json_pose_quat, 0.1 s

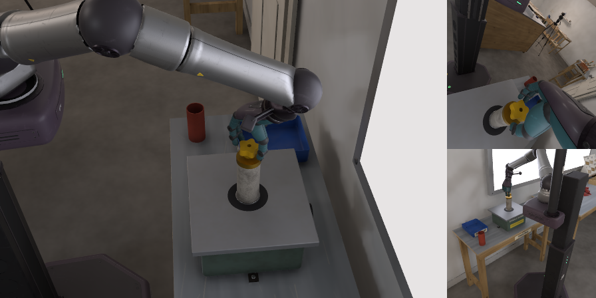R 539 -132 309, 0 -1 -100, -49 87 -1, 53, tips 15 13 124, 24 81 126, 6 81 125, -10 40 66, -21 39 60. Camera 338 -938 1098, 13 71 -69, 98 -19 -1
{"arm": {"position": [0.539, -0.132, 0.309], "rotation": [0.003, 0.255, -0.967, 0.004], "gripper": 0.053, "thumb": [0.015, 0.013, 0.124], "index": [0.024, 0.081, 0.126], "middle": [0.006, 0.081, 0.125], "ring": [-0.010, 0.040, 0.066], "little": [-0.021, 0.039, 0.060]}}

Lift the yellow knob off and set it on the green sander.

{"arm": {"position": [0.540, -0.133, 0.311], "rotation": [-0.002, -0.034, -0.999, 0.001], "gripper": 0.054, "index": [0.024, 0.082, 0.126], "middle": [0.006, 0.082, 0.126]}}
